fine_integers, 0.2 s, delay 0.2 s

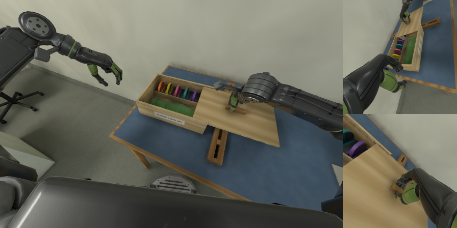R 460 -231 113, -2 -8 -100, 96 -27 0, 12, tips 14 31 124, 23 58 125, 5 59 125, -11 43 56, -22 41 51. L 455 300 211, 1 -6 -100, -37 93 -6, 34, tips 15 -23 124, 23 -71 125, 6 -71 125, -10 -40 66, -21 -39 60. Base. Camera 95 8 519, 59 6 -81, 11 -99 0
45989,-23132,11270,24606,18615,-1034,1212,1449,3132,12410,2328,5828,12502,536,5861,12478,-1057,4343,5624,-2186,4140,5074,45547,29952,21127,5839,-30811,918,3361,1524,-2256,12438,2346,-7085,12525,615,-7149,12536,-977,-4016,6618,-2119,-3886,5953,0,0,0

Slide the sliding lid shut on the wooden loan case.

47736,-16428,11420,24588,18615,-1051,42,1798,6080,11203,2083,4359,11906,508,4483,11762,-1078,4367,5614,-2143,4140,5063,45554,29993,21110,5837,-30809,928,3365,1495,-2282,12437,2343,-7044,12522,612,-7112,12531,-982,-4020,6589,-2093,-3879,5958,3,-1,-1
